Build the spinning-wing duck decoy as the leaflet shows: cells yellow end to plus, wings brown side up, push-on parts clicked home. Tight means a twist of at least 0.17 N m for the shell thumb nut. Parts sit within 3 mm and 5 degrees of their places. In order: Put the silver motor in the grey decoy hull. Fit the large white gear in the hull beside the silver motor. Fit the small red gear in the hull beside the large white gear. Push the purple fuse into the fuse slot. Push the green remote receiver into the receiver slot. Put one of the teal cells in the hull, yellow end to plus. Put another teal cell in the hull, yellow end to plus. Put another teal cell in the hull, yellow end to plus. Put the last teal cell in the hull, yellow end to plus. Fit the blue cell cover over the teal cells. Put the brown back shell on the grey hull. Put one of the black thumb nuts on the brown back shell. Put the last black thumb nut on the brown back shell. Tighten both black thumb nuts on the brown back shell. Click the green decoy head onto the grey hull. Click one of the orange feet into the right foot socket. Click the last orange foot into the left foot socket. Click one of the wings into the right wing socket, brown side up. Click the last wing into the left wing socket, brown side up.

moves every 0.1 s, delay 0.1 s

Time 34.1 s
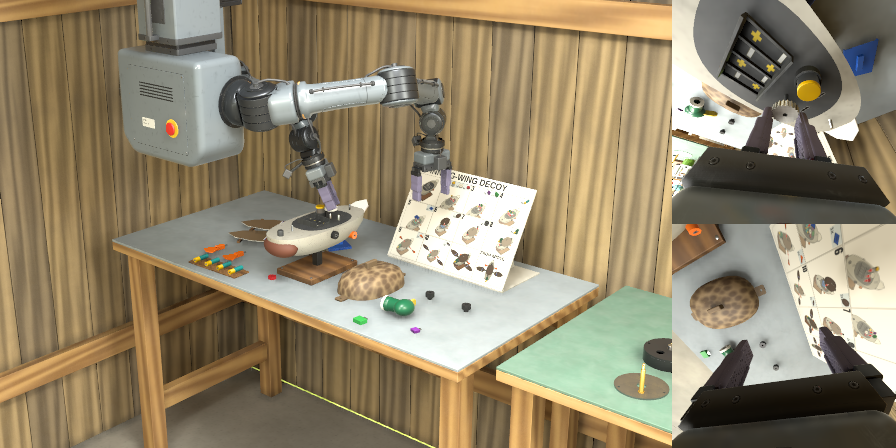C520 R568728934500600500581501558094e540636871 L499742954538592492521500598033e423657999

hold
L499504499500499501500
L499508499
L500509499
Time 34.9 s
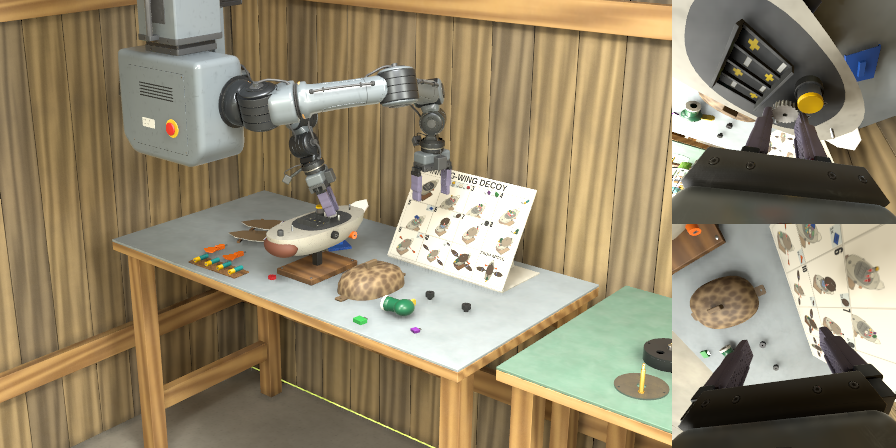C520 R568728934500600500581501558094e540636871 L499747954537593493520500598033e423660999

L500507500
L500505500
hold
hold
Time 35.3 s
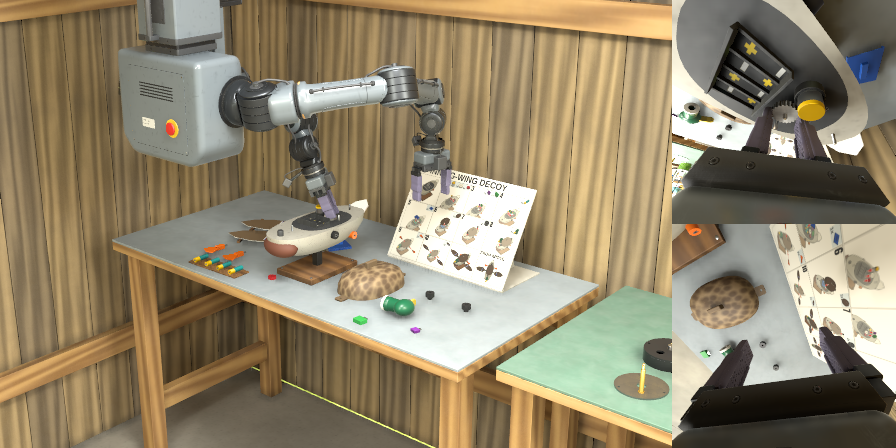C520 R568728934500600500581500558094e540636871 L499749954537593492520500598033e423662999

L500502500500500501510
L500502500500500501505
L500502500500500500500
hold
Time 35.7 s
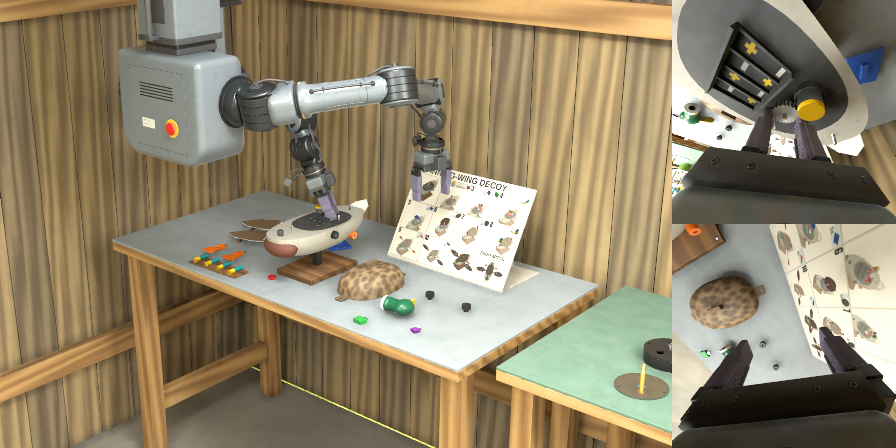C520 R568728934500600500581501558094e540636871 L499749954536593492521500598033e423662999

hold
hold
hold
L500500500
L499495500
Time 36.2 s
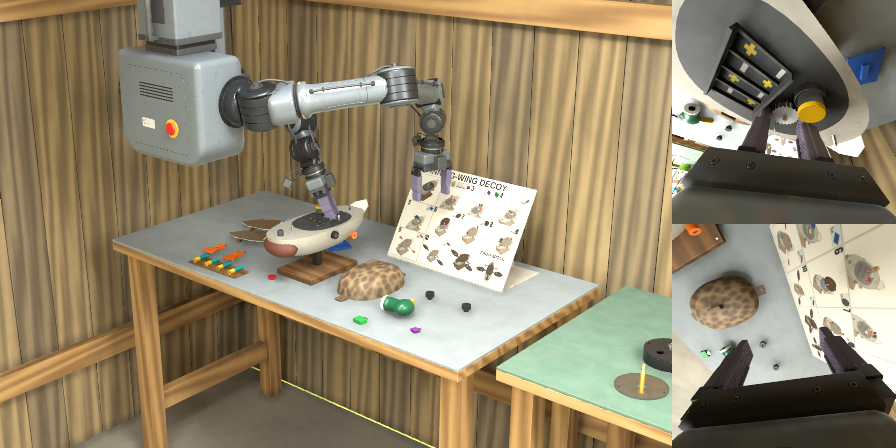C520 R568728934500600500581501558094e540636871 L499749954536593492521500598038e423662999

L497487500
L496480502e498486505
L496479501e498485505
L493480500500502500500e496488506
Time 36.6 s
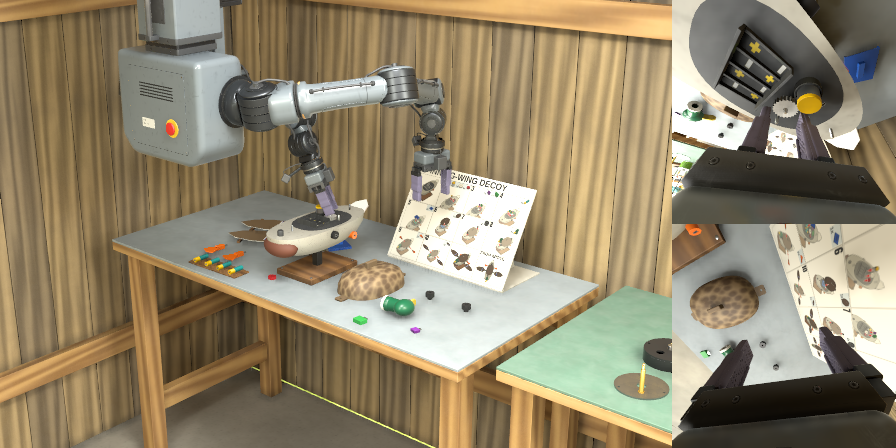C520 R568728934500600500581501558094e540636871 L497744955537593492520500598038e422659999

L486483499501506499500e492488509
L479486499504513498500
L473492497506523496500
L470497497508529495493
